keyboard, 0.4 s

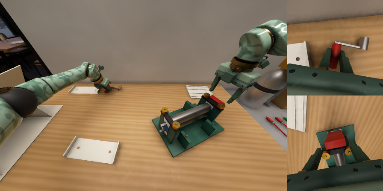R 336 275 311, 0 100 0, 40 0 -92, 74. L -256 431 544, 15 91 39, 93 0 -36, 23. Base. Head 1 42. Camera 448, 0 67 74, 100 0 0

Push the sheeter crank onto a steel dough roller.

L> d11 r24 s17 e2 x9
